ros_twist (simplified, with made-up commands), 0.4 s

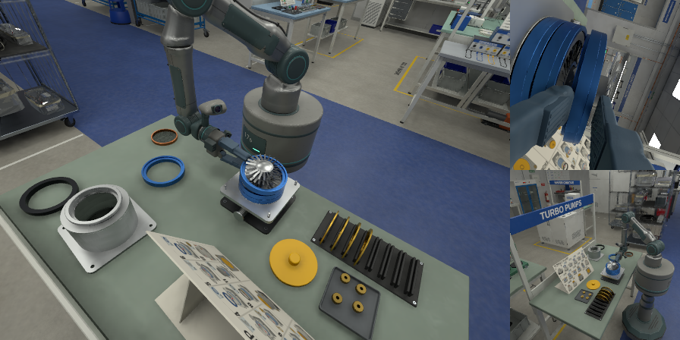R 351 162 156, -23 97 -9, -2 9 100, 22. Base. Camera 740 572 647, -53 -49 -69, -74 66 10

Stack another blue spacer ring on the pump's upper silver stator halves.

twist: {linear: {x: 0.010, y: -0.047, z: -0.006}, angular: {x: 0.00, y: 0.00, z: 0.00}}
gripper: {position: 0.022}
cmd_vel: {linear: {x: 0.000, y: 0.000}, angular: {z: 0.000}}
